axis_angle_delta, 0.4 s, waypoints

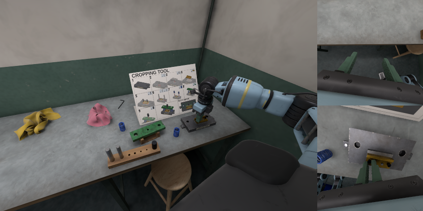R 460 -485 64, 0 0 -100, 19 -98 0, 9. L 461 330 146, 42 -20 -89, -44 -90 0, 68. Base. Head -32 39. Camera 176 -45 545, 66 -41 -63, -53 -85 0

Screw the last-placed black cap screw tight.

right position: 0.0 0.3 0.0; rotation: 0.00 0.00 -1.00 27.7; gripper: 0.0
left position: 0.0 0.0 0.0
base: 0.0 0.0 0.0
head: 0.5 -0.1
